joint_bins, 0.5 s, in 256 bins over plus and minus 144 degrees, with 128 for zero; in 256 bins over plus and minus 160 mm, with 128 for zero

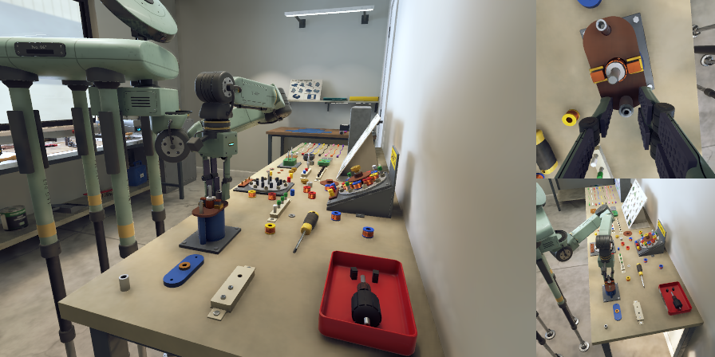R joints -13 108 68 128 62 94 5, 410 -281 109, 0 0 -100, -82 57 0, 30. Torso joints 616. Base. Camera 509 -975 331, 3 96 -26, 100 -3 1

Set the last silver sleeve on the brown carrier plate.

128 129 125 126 125 130 129 64 128 128 128 128
